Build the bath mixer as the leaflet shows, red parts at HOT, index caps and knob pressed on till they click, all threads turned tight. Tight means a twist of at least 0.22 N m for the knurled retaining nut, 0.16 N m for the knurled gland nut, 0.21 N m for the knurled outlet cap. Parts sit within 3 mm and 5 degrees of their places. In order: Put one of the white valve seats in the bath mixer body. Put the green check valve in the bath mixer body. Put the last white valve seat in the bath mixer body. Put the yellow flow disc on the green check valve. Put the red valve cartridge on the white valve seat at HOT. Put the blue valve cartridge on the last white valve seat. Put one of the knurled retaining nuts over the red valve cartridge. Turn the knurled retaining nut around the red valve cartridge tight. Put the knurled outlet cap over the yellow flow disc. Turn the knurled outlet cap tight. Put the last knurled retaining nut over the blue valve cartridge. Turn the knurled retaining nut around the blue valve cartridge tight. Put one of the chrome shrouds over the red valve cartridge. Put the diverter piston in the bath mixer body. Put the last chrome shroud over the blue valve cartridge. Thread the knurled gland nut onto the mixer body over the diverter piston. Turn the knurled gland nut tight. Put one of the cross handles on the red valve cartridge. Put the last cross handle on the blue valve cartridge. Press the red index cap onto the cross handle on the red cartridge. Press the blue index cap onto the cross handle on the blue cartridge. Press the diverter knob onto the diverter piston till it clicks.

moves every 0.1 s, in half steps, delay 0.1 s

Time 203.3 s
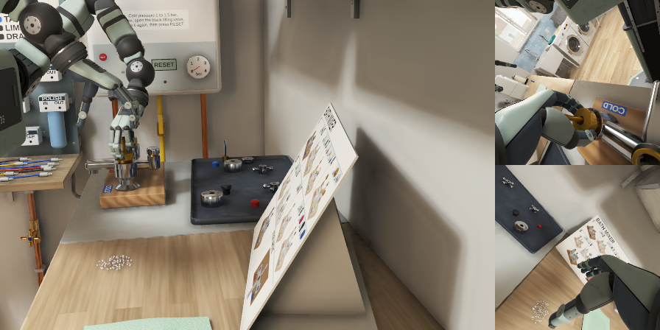C515 R438546497500600500600500499081t513490603i518589604m503590605r489590602e378488443 L428579570502600501537498593037t514485604i520436606m506436605r491466553e401487638

L498498500504610502500r500500498
L498498500504610502500r500500498
L498500498504606500500t499488498i500507499m500506499
L498498498504592500500t500496500i500502500m500502500r500500501
L498498500502568500500t500501500i500499500m500499500
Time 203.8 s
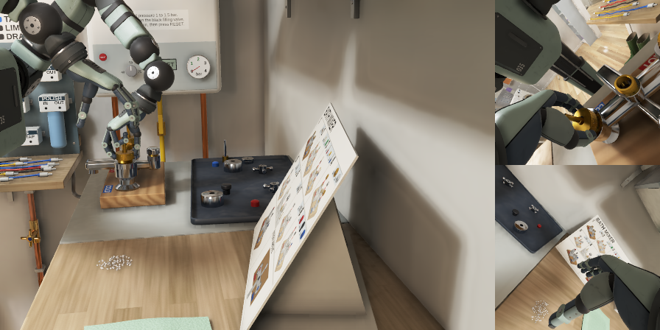C515 R438546496500600500600500499081t513490603i518589604m503590605r489590602e377488443 L428579570502600501598498517037t514486605i520437605m506436605r491466550e409483607

L498498500500512500500
L498500502498456498500t499500500i499499500m500499500e514512566
L498502506498418498500t499500500m500499500
L498500506498398498500t500502500i500497500m500497500
L498498504496392498500
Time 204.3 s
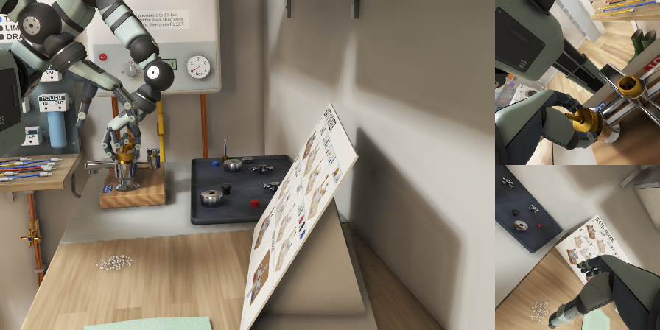C515 R438546496500600500600500499081t513490603i518589604m503590605r489590602e378488443 L428579570502600501592497540041t514488605i520435605m506435605r491466552e409484609

L498498500496390498500i500498500m500498500
L496498498496390498500e464520604
L496498498496390498500t499500500r500500501
L498498500496392498500r500500502
L500498500496394498500t499498500i500502500m499502500r500500504
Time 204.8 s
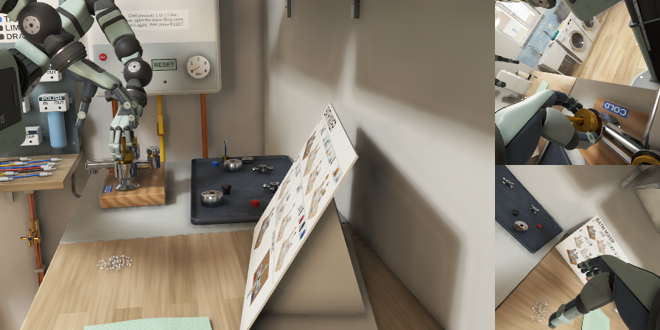C515 R438546497501600500600499499081t513490603i518589604m503590605r489590602e377488443 L427579570502600501512499599045t514490605i520432605m506432605r491466552e401488639

L500498500498408498500t499495500i500505500m499505500r500500503
L498498500498428498500i500505500
L498500498498458498500t500495500i500505500m500505500
L500500500t500498500i500501500m500501500
Lt501491499i500503500m500504499r500500499
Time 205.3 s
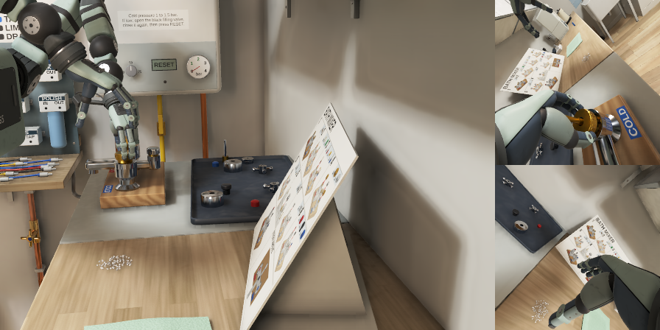C515 R438546496501600500600499499081t513490603i518589604m503590605r489590602e378488443 L427579570503600501450501587038t512487605i520437606m505436606r491466556e395485641

Lt502485497i499505499m500506498r500500497
Lt502483497i499507499m500507498
Lt502482496i499509498m500509497
L500498500500516500500r500500498
L500500500502542502500m500509498r500500498
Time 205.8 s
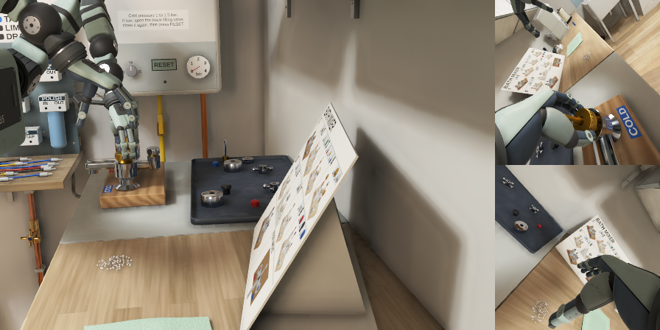C515 R438546496501600500600499499081t513490603i518589604m503590605r489590602e378488443 L427579570503600501451500587036t513485605i520437605m505436605r491466553e395485641

L498500500502570502500t500483496r500500498e514524512
L498498500502594500500
L498500500504606500500r500500498
L498500500504610502500
L498498500504610502500
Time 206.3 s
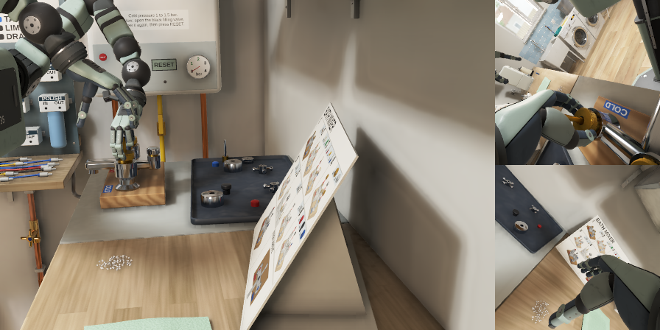C515 R438546497501600500600499499081t513490603i518589604m503590605r489590602e378488443 L428579570503600501528498596036t514485604i520437605m505436605r491466550e400488640

L498500500504610502500t499483497r500499498
L498500500504610500500
L498498500504610500500
L498498500504600500500t499491499i500504500m500504499
L498500498504584500500t500500499i500500501m500501500r500501501
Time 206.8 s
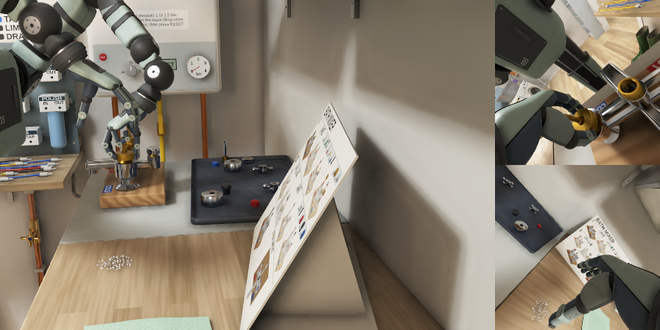C515 R438546496501600500600499499081t513490603i518589604m503590605r489590602e377488443 L427579570502600500597498526036t514486605i520437605m505436605r491465548e409484612

L498500500t500501500i500499500m500499500
L498498500500482498500
L498500504498434498500t499500500i500499499m500499500
L498502506498406498500t499500500m500498500
L498500506498394498500t500502500i500497500m500497500
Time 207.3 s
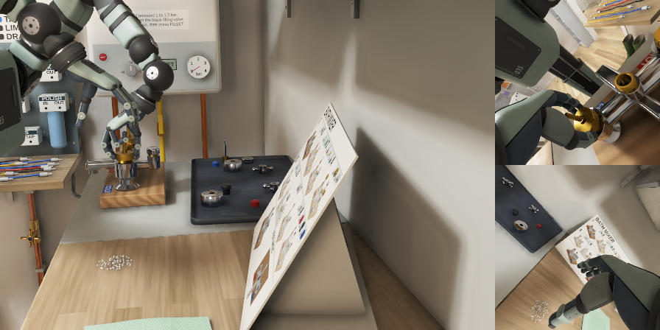C515 R438546496501600500600499499081t513490603i518589604m503590605r489590602e378488443 L428579570503600501595497530041t514488605i521435605m505435605r491466549e409483606

L498498502496390498500m500497500
L496498498496390498500
L496498498496390498500r500500502
L498498500496392498500t499500500r500500504
L498498500496392498500i499500500r500500505
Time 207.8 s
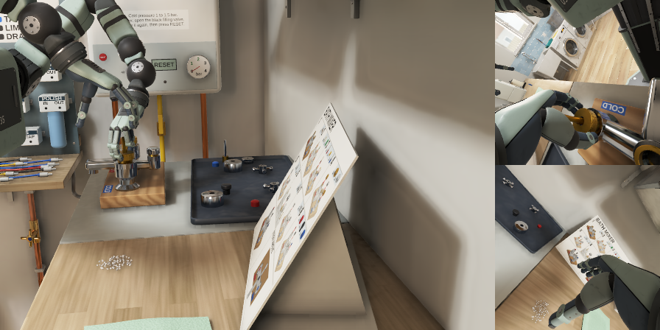C515 R438546497501600500600499499081t513490603i518589604m503590605r489590602e377488443 L427579570503600501522498597045t514490605i521432605m505432605r491466550e402487636

L500498500496400498500t499496500i499504500m500504500r500500505
L500498500498416498500t499495500i500505500m500505500
L500498500498458500500t499495500i500505500m500505500
L498500500500518500500t500495500i500502500m500501500
L500500500502566500500t501495499i500502499m500503499
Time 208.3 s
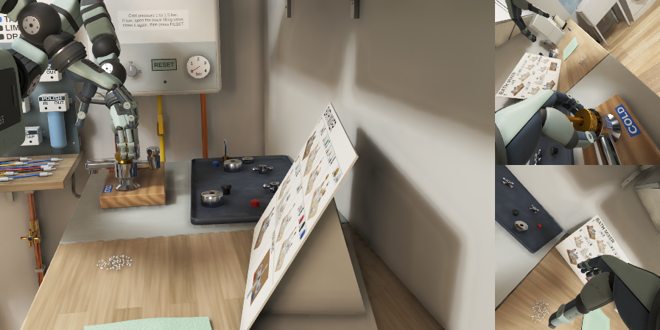C515 R438546496501600500600499499081t513490603i518589604m503590605r489590602e378488443 L427579570502600501459500591039t512487605i520436605m505435606r491466555e395484641

L500500502502594502500t501488498i499504499m500505498r500500498
L500500500502606502500t500483497i499507499m500507498
L500500500504610500500t499485497r500500497
L500498498504612500500t498485497i499509499m500509498
L498500498504612502500r500500498
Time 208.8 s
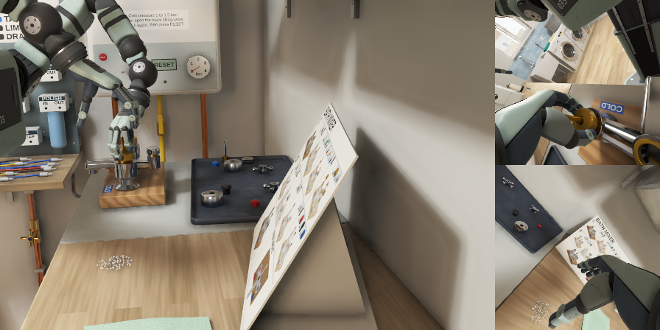C515 R438546497501600500600499499081t513490603i518589604m503590605r489590602e378488443 L427579570503600501546498589037t515485604i520436605m505436605r491466553e402487635

L498500498504612502500r500500498
L500498498504610502500
L500498498502600502500t499492499i500504499m500504499
L498498498502586500500t501500500i500501500m500501500r500500501
L498498498502544500500t500501500i500499500m500499500
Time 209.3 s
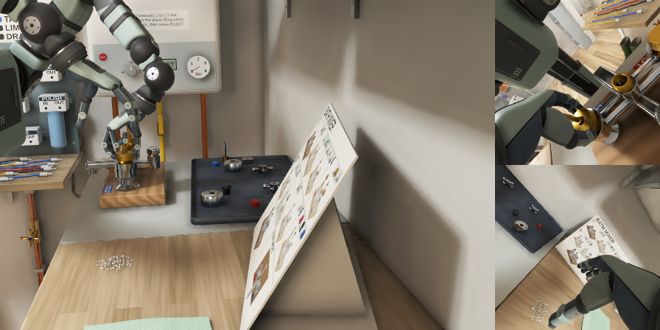C515 R438546496501600500600499499081t513490603i518589604m503590605r489590602e378488443 L428579570502600501599498511037t515486605i520436605m506436605r491466551e409482604

L498498500500484500500
L498500502498436498500t498500500i500499500m500499500e518514594
L498500506496408498500t499500500i500499500m500498500
L498500506496394498500t500502500i499497500m500497500
L496500502496392498500m500498500
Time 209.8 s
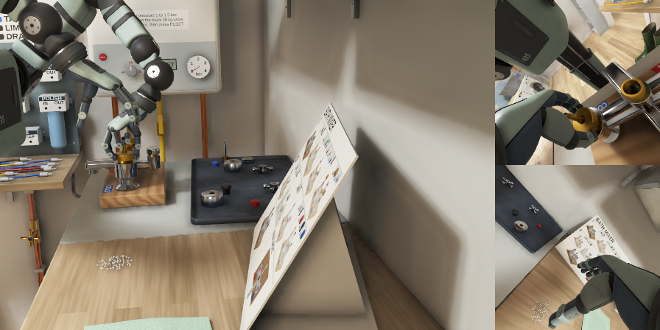C515 R438546497500600500600500499081t513490603i518589604m503590605r489590602e378487443 L428579570502600501587497549041t514488605i520434605m506434605r491466552e409484613

L496498498496392498500i500499500
L498496498498390498500t499501500r500500501
L498498498496390500500t499500500r500500503
L498500500496392498500
L500498502496400498500t499496500i500503500m500503500r500500503
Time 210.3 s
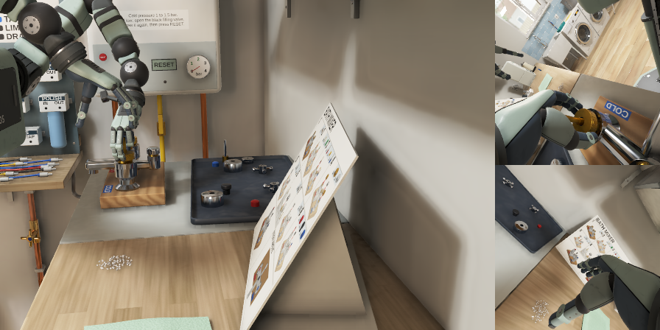C515 R438546496501600500600499499081t513490603i518589604m503590605r489590602e377488443 L427579570502600501502499600045t514490605i520432605m506433605r491466553e400487640

L500498500498416498500t499495500i500505500m500505500
L500498500498444498500t499495500i500505500e494488490
L498498498498476498500t499500500i500505500m499500500
L498500500500494500500t501495499i500502499m499502499
L500500502t502488498i499503499m500505499r500500498
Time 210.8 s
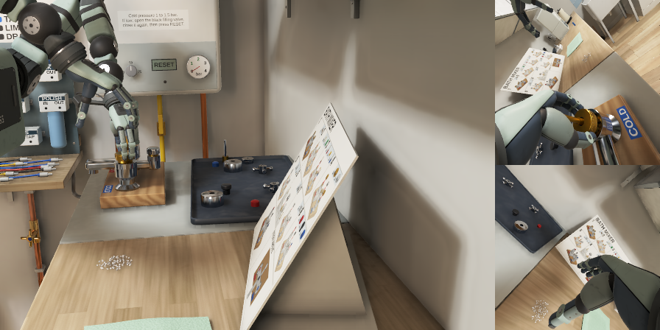C515 R438546496501600500600499499081t513490603i518589604m503590605r489590602e378488443 L427579570503600501450501587039t512488605i520437606m505435605r491466556e395484641

L500498502500500500500t502487498m500505499
L498498500500516500500t502487498i499505500m500505499r500500497
L498498500502542500500m500506499
L498500500502572500500t500486497i499507499m500507498r500500498
L498500500502594502500t500486498r500500498
